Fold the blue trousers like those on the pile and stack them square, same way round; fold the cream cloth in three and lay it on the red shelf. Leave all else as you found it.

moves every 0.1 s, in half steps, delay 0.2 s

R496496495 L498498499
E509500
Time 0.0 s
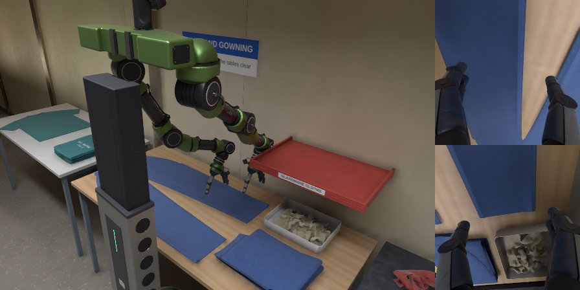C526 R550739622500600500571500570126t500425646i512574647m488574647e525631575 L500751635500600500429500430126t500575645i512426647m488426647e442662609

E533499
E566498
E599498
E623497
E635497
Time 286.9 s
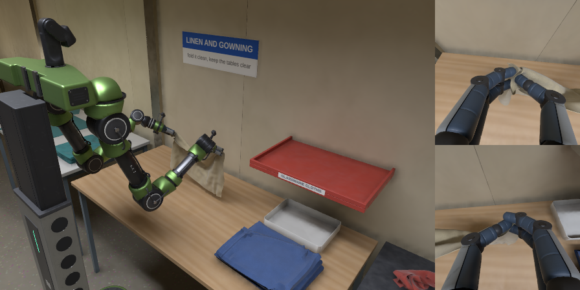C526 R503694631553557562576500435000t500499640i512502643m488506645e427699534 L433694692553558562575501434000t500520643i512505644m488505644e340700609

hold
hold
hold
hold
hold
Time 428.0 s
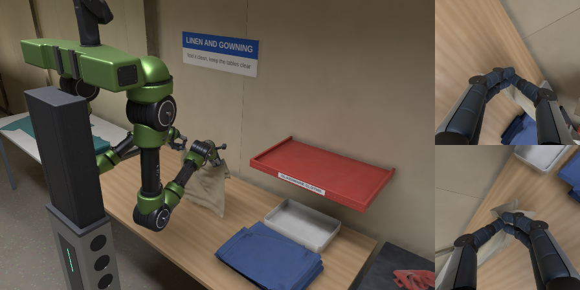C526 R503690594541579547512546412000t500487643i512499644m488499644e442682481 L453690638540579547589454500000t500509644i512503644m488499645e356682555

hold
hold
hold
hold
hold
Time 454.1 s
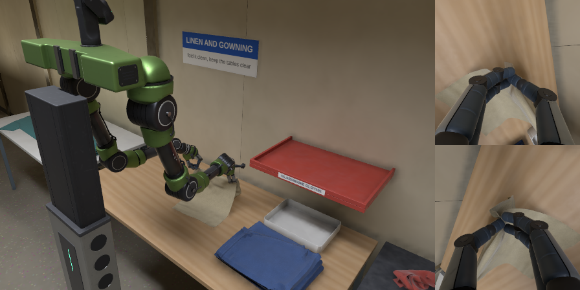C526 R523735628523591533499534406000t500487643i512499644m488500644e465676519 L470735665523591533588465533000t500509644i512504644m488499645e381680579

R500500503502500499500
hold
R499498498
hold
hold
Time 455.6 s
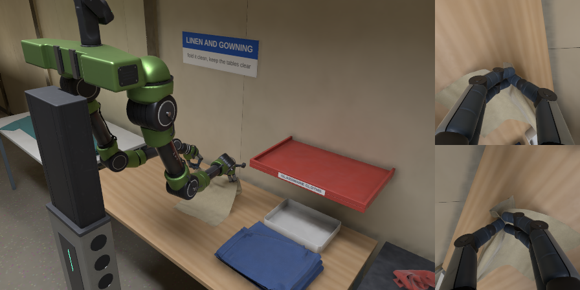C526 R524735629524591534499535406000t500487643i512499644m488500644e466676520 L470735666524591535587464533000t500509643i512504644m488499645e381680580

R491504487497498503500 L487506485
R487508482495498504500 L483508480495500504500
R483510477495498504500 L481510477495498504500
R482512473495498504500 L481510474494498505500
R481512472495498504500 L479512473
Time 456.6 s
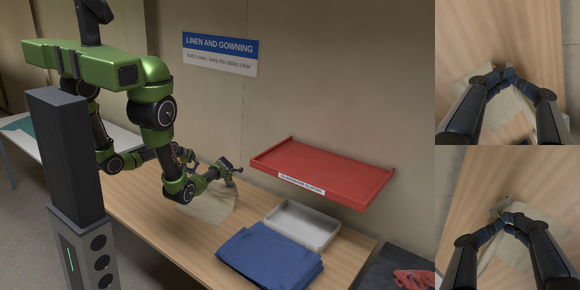C526 R518740621520593530499530405000t500487643i512499644m488500644e462679514 L464740658520593530589470536000t500509644i512504644m488499645e376681574

R481518472498500501500 L481518472
R481520472 L481520472
R482520473 L482520473500502500500
R482522473 L484522475
R484522475500498500500 L482524476
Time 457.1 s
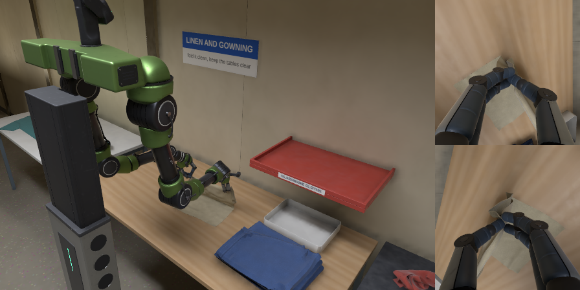C526 R514744615519594528499529404000t500487643i512499644m488500644e459680510 L460744652519594528589472536000t500509644i512504644m488499645e372682571

R484524475 L482524476
R484526475 L482524476
R483526477 L484526475
R483526477 L485524476
R482526476 L482526476500502500500
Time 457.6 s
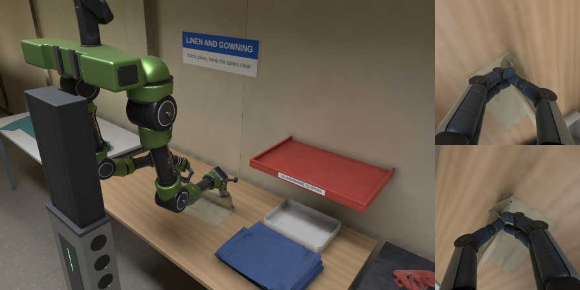C526 R511749610519594528500529404000t500487643i512499644m488500644e457681506 L457749647519594528589471535000t500509644i512504644m488499645e369683567

R484526475 L482526476
R484524475499498498500 L483526477
R484526475 L485526476
R485526476 L484526475
R485526476500498500500 L484526475501502502500
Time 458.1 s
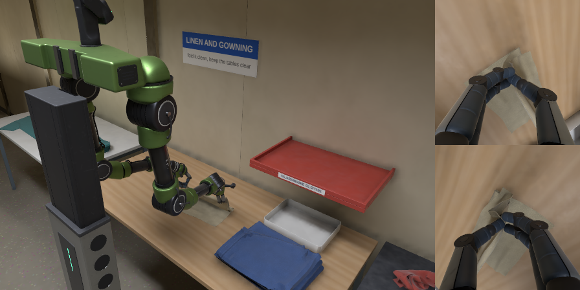C526 R508755605519594528501528404000t500487643i512499644m488500644e455682502 L454755643519594528589471534000t500509644i512504644m488499645e366683564

R485524476 L485524476
R485524476 L485522479
R486520480 L485522479
R489516483 L487518482500502500500
R491512487500498500500 L491514487
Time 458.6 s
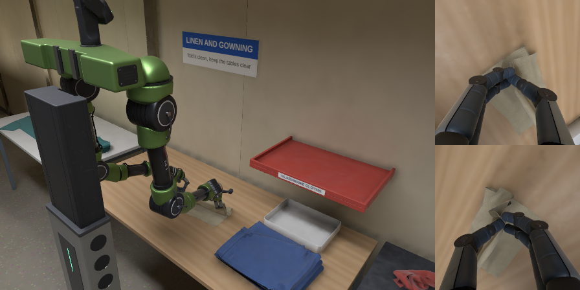C526 R505760601519594528502528404000t500487643i512499644m488500644e453682499 L451760638519594528590472533000t500509644i512504644m488499645e364683562

R495508491
R496504495
hold
hold
hold
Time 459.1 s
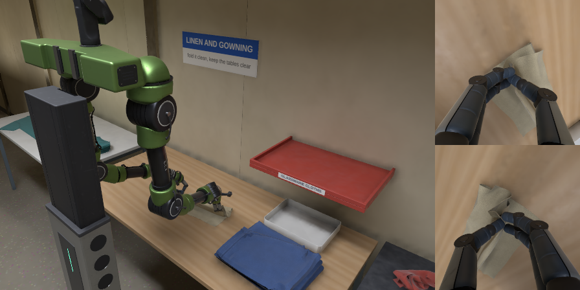C526 R504762600518594528502528404000t500487643i512499644m488500644e452682498 L450762636519594528590472533000t500509644i512504644m488499645e363683561

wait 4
R497502497 L497500497
R496504495 L495504494
R494508492499500498500 L491508489500498500500
R492508491 L488510486498498501500
R491512489497498500500 L487512485
R490514488 L486514483498498501500
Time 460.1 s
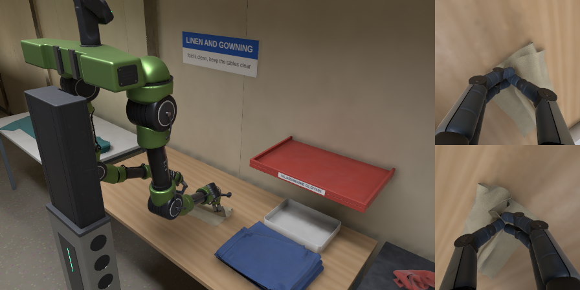C526 R503763599519594528503528404000t500487643i512499644m488500644e452682498 L449763635519594528590472533000t500509644i512504644m488499645e362683561

R488516486498498501500 L484516482498496501500
R488516486498498501500 L486516480497496503500
R490516485497498503500 L487516482
R490516485494498502500 L487516482495498504500
R489518483494498502500 L487518482494498502500
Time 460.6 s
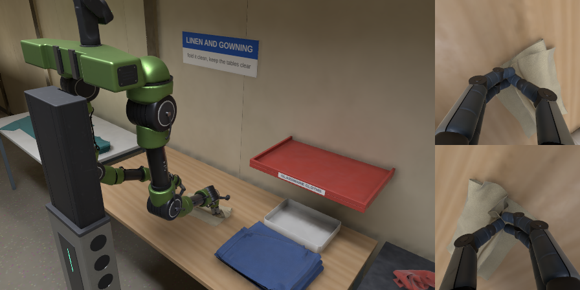C526 R501767596518595527504526404000t500487643i512499644m488500644e451682497 L446767632517595527590474536000t500509644i512504644m488499645e361683559

R489518483493498504500 L489518483493500504500
R490518485494500505500 L489516483493500504500
R491514487494500505500 L491514487494500505500
R492512488495500504500 L492512488495500504500
R494508490496500501500 L495510491497500503500
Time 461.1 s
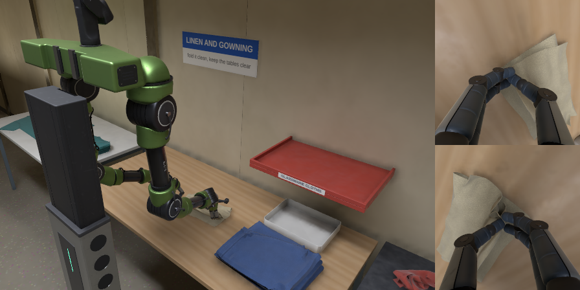C526 R499771593515596522504522403000t500487643i512499644m488500644e452682497 L444770629514596522590478537000t500509644i512504644m488499645e360683559

hold
R497502497 L497502497498500501500
R499500498
hold
hold
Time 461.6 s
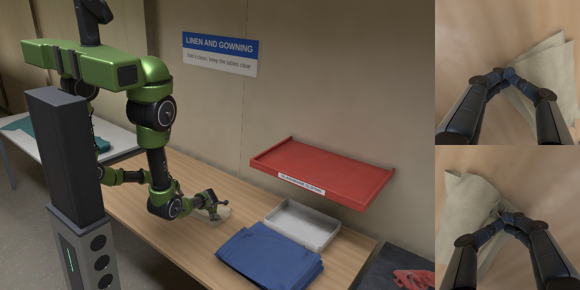C526 R498772592514597520504520402000t500487643i512499644m488500644e451682497 L443772627513597521591480537000t500509644i512504644m488499645e361683560

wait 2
R499498496
R498500494 L497500497
R495500491
R494500490 L495500494
R492500488 L495500494
R491502487 L495502494
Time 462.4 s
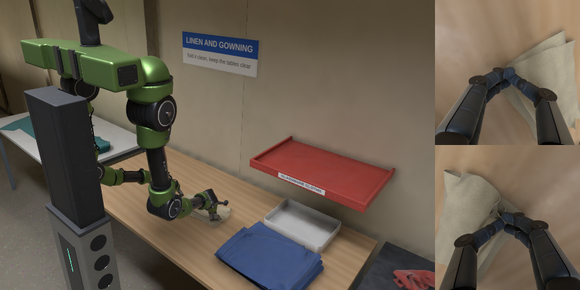C526 R498772591514597520504520402000t500487643i512499644m488500644e451683496 L443772627513597521591480537000t500509644i512504644m488499645e360683559

R490502485 L495502494
R491502487 L496502493
R494500490 L496500493
R495500491 L496500495
hold
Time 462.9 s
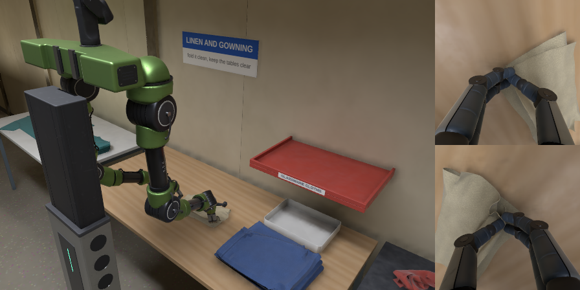C526 R496773589514597520504520402000t500487643i512499644m488500644e450683494 L442772626513597521591480537000t500509644i512504644m488499645e360683559

hold
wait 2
Rt500518491i500488493m500488493 Lt500480489i500512493m500514492
Rt500505498i500504499m500504499 Lt500496496i500494499m500498498
Rt500488502i500522502m500522502 Lt500514501i500475502m500481501
Rt500482503i500524502m500526502 Lt500521502i500469502m500475501
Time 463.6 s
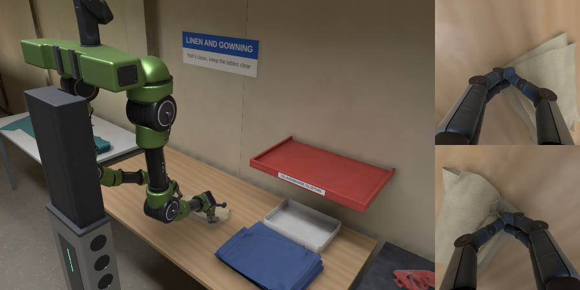C526 R496773588514597520504520402000t500487643i512500644m488500644e449683493 L442773626513597521591480537000t500509644i512503644m488499645e359683559

Rt500481503i500526502m500526502 Lt500522503i500475503m500474502
Rt500490501i500515501m500514501 Lt500512501i500486501m500485501
Rt500497500i500507500 Lt500504500
Ri500502500m500501500
hold
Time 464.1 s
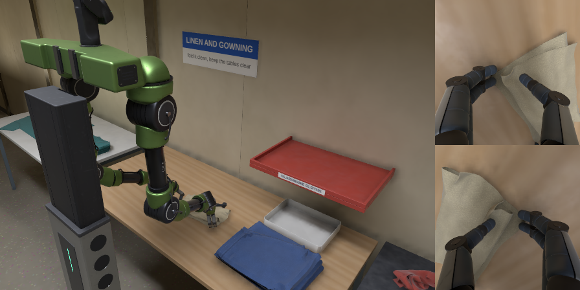C526 R496773588514597520504520402042t500470645i512528647m488529646e449683493 L442773626513597521591480537041t500531645i512473646m488471647e359683559

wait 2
R499496498 L499498498
L499496498
R499496498
R499496498 L499494498
R499494498
R499492498 L499494498
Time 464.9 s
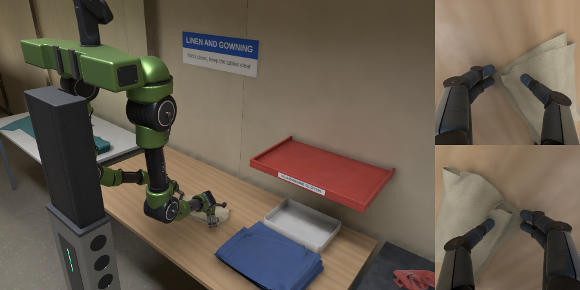C526 R496772588514597520504520402042t500470645i512529646m488529646e449683493 L442772626513597521591480537043t500531645i512471647m488471647e359683558

R499492498 L500494497
R499492498 L500492497
R499492498 L499490498
R499490498 L499488498
R497488497 L497486497
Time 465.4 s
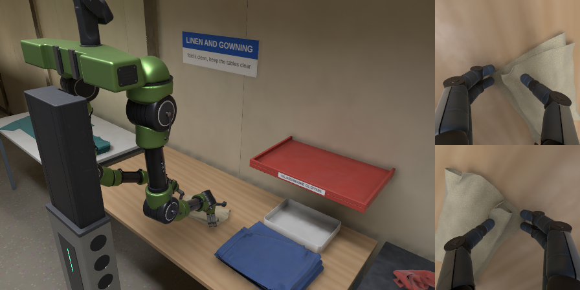C526 R496771588514597520504520402042t500470645i512529646m488529646e449683492 L442771626513597521591480537043t500531645i512471647m488471647e359683558

R497484497 L497484497
R497480497 L497482497
R497478497 L497480497
R497478497 L496478495
R497476497 L497476497
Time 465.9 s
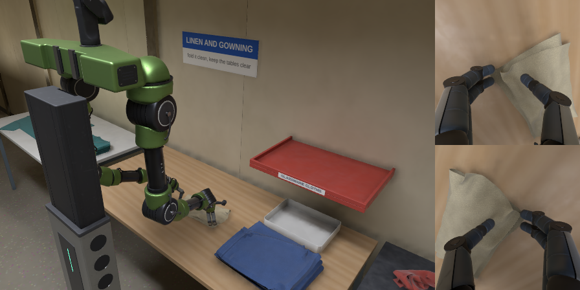C526 R495768588514597520504520402042t500470645i512529646m488529646e448683491 L442768626513597521591480537043t500531645i512471647m488471647e357682557

R497476497 L497474497
R497476497 L497474497
R497478497 L497478497
R497482497 L497482497
R497486497 L497488497
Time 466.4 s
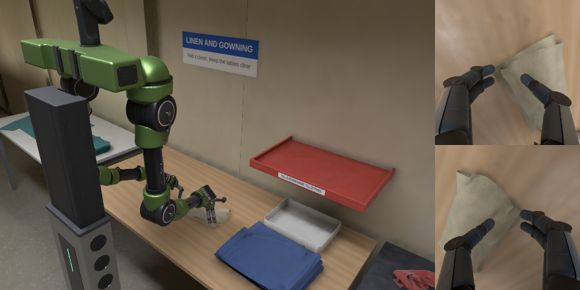C526 R495764587514597520504520402042t500470645i512529646m488529646e447683489 L441763625513597521591480537043t500531645i512471647m488471647e355682555

R499490498 L499492498
L499496498
hold
L499498498
hold
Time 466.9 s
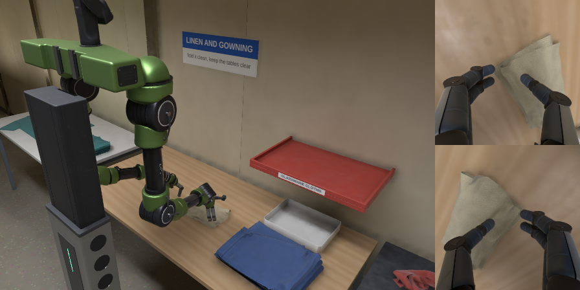C526 R495761587514597520504520402042t500470645i512529646m488529646e446683488 L441761625513597521591480537043t500531645i512471647m488471647e355682555

hold
B504500500
B515500500
B528500500
R504504505 B538500500
B539500500
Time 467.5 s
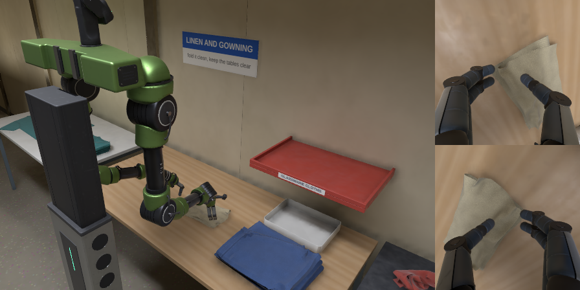C526 R498760591515597521504521402042t500470645i512529646m488529646e450683493 L444760628513597521590480537043t500531645i512471647m488471647e359682559

B532500500
B518500500
hold
hold
hold
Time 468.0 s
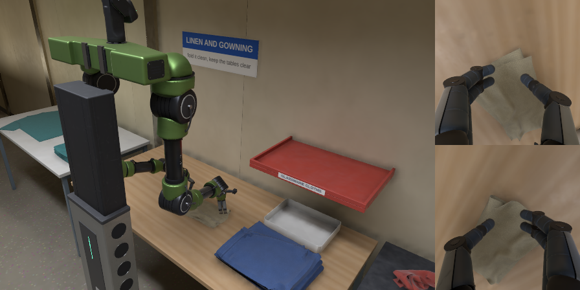C526 R509762603514597520504519402042t500470645i512529646m488529646e458683502 L454762641512597520591481538043t500531645i512471647m488471647e367682569

hold
hold
hold
hold
hold
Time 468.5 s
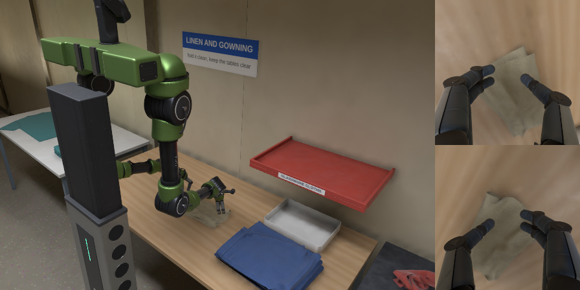C526 R507761602514597520504520402042t500470645i512529646m488529646e459683502 L453761639513597521591480537043t500531645i512471647m488471647e367682569

hold
hold
hold
hold
Ri500499500 Li500501500m500501500
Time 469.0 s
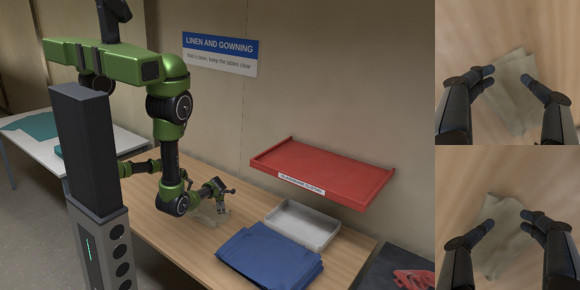C526 R507761601514597520504520402042t500470645i512529646m488529646e459683502 L453761639513597521591480537043t500531645i512471647m488471647e367682569

R502502499500494500500t500505500i500495500m500495500 L503502503498500501500t500496500i500505500m500505500
R503502497499490498500 L505502503497500503500
R505502496499482498500i500495500 L512504508494498505500t500496500i500505500m500505500
R510504497497476497500t500503500 L519506513491498508500t500500501i500501500m500501500
R513508497497468497500t500510497i500492498m500492498 L524506519491498511500t500494499i500505499m500505499
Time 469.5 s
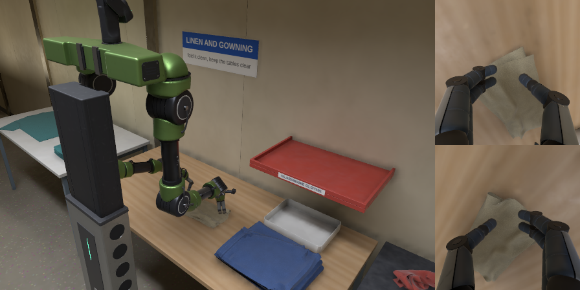C526 R508762601514597521509519402033t500474645i512524646m488525646e459683503 L454762640511598519591482538034t500527645i512476646m488475647e369682571

R516508500497464497500t500503500i500498500m500498500 L527508522489498512500t500498500i500501500m500501500
R516508500497462497500t500499501i500501501m500501501 L528508524488496513500t500494498i500504499m500505499
R514508498497462497500m500503501 L529510522486496512500t500501501i500499501m500499501
R516508497497460497500 L529510522486496512500t500501501
R516510497497460497500i500501500 L529510522486498512500m500498500
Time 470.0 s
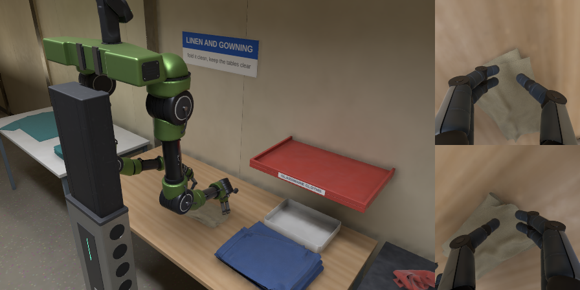C526 R511764601511597522533517407028t500477645i512522647m488523647e462683508 L460764644503599511591493541026t500522644i512479646m488479646e379683579

R516508497497460497500t500499500 L528510524488498513500i500499500m500499500
R516508497497462497500 L528510524488498513500
R517508499497462497500 L528510524488496513500
R516510497497462497500 L529508522486496512500
R514508498497464497500 L525508520488498510500
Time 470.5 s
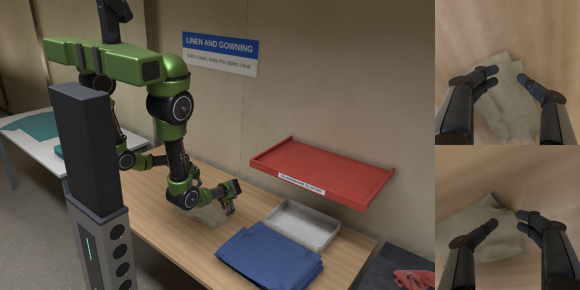C526 R514766601507597522558514420030t500476646i512523647m488523647e468682514 L466767649494600501590505543030t500524646i512477647m488477647e391681589

R512508498497468497500 L524508519489498509500
R509506498497474497500 L519506516492498509500
R507502499497480497500 L515504511
R503502497499486498500 L508500506495500504500
L503498500498500501500
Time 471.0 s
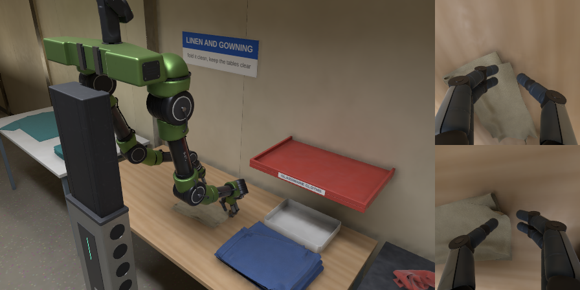C526 R517768601504597522575512434030t500476646i512523647m488523647e473681519 L471769653486599494589515544030t500524646i512477647m488477647e401677597

L499498498
R499498498 L499498498
hold
hold
R499502498 L500502500
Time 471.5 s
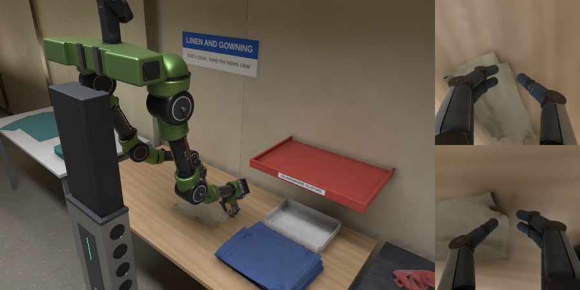C526 R517768601504597522577511437030t500476646i512523647m488523647e474680520 L471769653486599493589516544030t500524646i512477647m488477647e402676598

R499506498 L500504500
R497510497 L502508499
R497512497 L502512499
R498516494 L503516497
R498520494 L503518497
R498520494 L503516497
